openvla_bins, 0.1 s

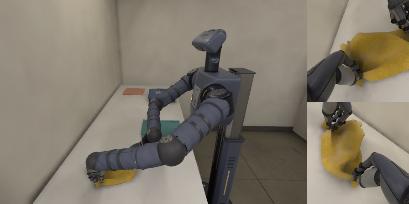R -98 331 925, 0 92 38, -93 -14 33, 0, tips 14 40 124, 22 52 126, 6 52 126, -13 47 122, -28 49 110. L -253 373 827, 0 93 38, 42 34 -84, 0, tips 16 -39 125, 21 -52 126, 6 -53 126, -13 -46 122, -28 -49 109. Base. Camera 1487, 0 -93 -38

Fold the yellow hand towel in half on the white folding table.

128 121 128 128 127 129 0 128 128 128 128 128 128 128 128 128 128 128 128 128 128 128 129 123 126 129 125 127 0 128 128 128 128 128 128 128 128 128 128 128 128 128 128 128 128 128 128
